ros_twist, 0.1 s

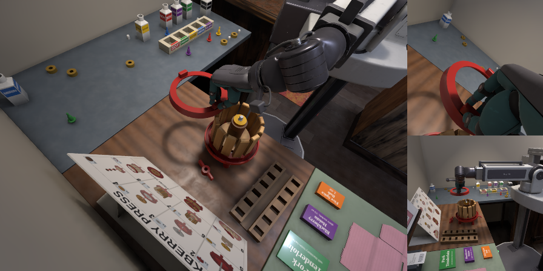R 480 -334 248, -4 -12 -99, -34 -93 12, 6, tips 17 36 121, 23 59 122, 1 55 122, -8 30 73, -16 29 64. Base. Camera 837 -293 641, -53 -9 -85, -33 94 10

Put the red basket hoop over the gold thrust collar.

twist: {linear: {x: 0.017, y: 0.239, z: 0.028}, angular: {x: -0.05, y: 0.05, z: -0.43}}
gripper: {position: 0.000}
thumb: {thumb_x: 0.000, thumb_y: 0.000, thumb_z: 0.000}
index: {index_x: 0.000, index_y: 0.000, index_z: 0.000}
middle: {middle_x: 0.000, middle_y: 0.000, middle_z: 0.000}
ring: {ring_x: 0.000, ring_y: 0.000, ring_z: 0.000}
little: {little_x: 0.000, little_y: 0.000, little_z: 0.000}
cmd_vel: {linear: {x: 0.000, y: 0.000}, angular: {z: 0.00}}
